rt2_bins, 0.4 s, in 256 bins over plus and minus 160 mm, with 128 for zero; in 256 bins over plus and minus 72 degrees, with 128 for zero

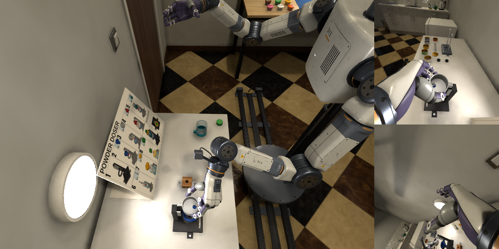R 649 -123 1342, 1 100 10, 100 -1 0, 96, tips 15 -12 123, 21 106 124, 4 106 125, -13 107 122, -28 104 102. L 592 461 998, 62 21 -76, 32 -95 0, 36, tips 15 -11 124, 15 -79 125, 6 -45 62, -10 -43 55, -22 -42 51. Camera 583 654 1734, 4 -58 -81, -100 -5 -2

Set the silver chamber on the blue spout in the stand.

0 128 128 128 128 128 128 0 128 128 128 128 128 128 128 128 128 128 128 128 128 128 128 128 131 119 129 128 131 200 128 128 128 128 128 128 128 128 128 128 128 128 128 128 128
